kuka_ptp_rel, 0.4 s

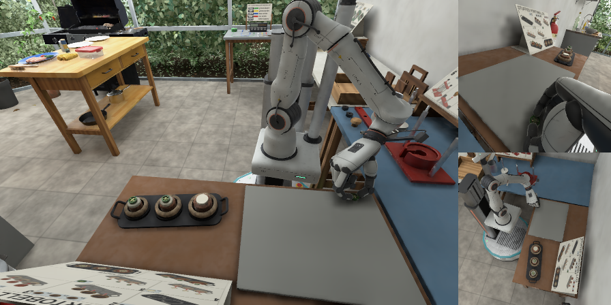R joints -68 -5 136 -70 82 143, 363 254 17, 38 18 -91, 43 -90 1, 7, tips 25 45 154, 26 85 156, 9 61 101, -14 57 90, -30 56 81. Torso joints 340. Camera 890 -6 580, -75 -22 -63, -25 97 -3

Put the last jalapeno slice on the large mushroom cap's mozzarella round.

PTP_REL {A1 1.46, A2 -4.22, A3 -3.75, A4 -0.77, A5 9.41, A6 -8.36}
GRIP(0.0)
SET_thumb({thumb_x 0.3, thumb_y 1.2, thumb_z -0.5})
SET_index({index_x 0.5, index_y -2.4, index_z -0.2})
SET_middle({middle_x 0.1, middle_y 0.4, middle_z -5.6})
SET_ring({ring_x 0.2, ring_y 0.9, ring_z -5.8})
SET_little({little_x -0.4, little_y 2.0, little_z -4.9})
